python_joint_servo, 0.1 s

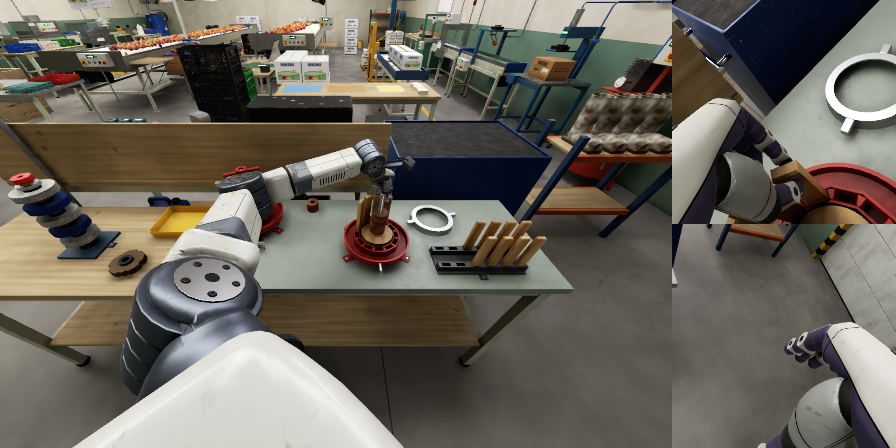R joints 112 67 -60 90 -96 106 -159, 490 -426 549, 0 0 -100, 100 0 0, 96, tips 15 -12 123, 21 106 124, 4 106 125, -13 107 122, -28 104 102. L joints 56 60 -53 82 55 -61 50, 657 441 172, 8 -19 -98, -90 -44 1, 1, tips 16 -34 124, 16 -55 125, 7 -45 63, -10 -43 55, -22 -42 51. Torso joints 731. Head 50 43. Camera 104 63 649, 48 56 -68, 76 -65 0
right.servo_j([1.958, 1.173, -1.050, 1.577, -1.672, 1.852, -2.778])
right.gripper.move(0.096)
right.move_thumb(0.015, -0.012, 0.123)
right.move_index(0.021, 0.106, 0.124)
right.move_middle(0.004, 0.106, 0.125)
right.move_ring(-0.013, 0.107, 0.122)
right.move_little(-0.028, 0.104, 0.102)
left.servo_j([0.982, 1.055, -0.921, 1.433, 0.960, -1.060, 0.877])
left.gripper.move(0.001)
left.move_thumb(0.016, -0.034, 0.124)
left.move_index(0.016, -0.055, 0.125)
left.move_middle(0.007, -0.045, 0.063)
left.move_ring(-0.010, -0.043, 0.055)
left.move_little(-0.022, -0.042, 0.051)
torso.move(0.731)
head.move(0.865, 0.742)

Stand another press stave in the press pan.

right.servo_j([1.958, 1.173, -1.050, 1.576, -1.673, 1.852, -2.778])
left.servo_j([0.982, 1.055, -0.921, 1.435, 0.958, -1.063, 0.880])
left.gripper.move(0.000)
left.move_thumb(0.017, -0.038, 0.123)
left.move_index(0.016, -0.051, 0.124)
left.move_ring(-0.011, -0.043, 0.056)
left.move_little(-0.022, -0.042, 0.050)
head.move(0.863, 0.742)
